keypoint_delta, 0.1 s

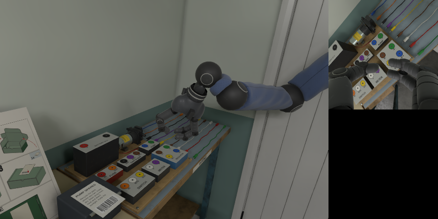R 55 344 729, -32 90 30, 94 28 19, 20, tips 0 -22 158, 15 21 160, -15 21 160. Base. Camera 1304, 3 33 94, 100 -8 0

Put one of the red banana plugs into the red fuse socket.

R508504545518510495510507478t500500500i500500500m500500500 B500500500
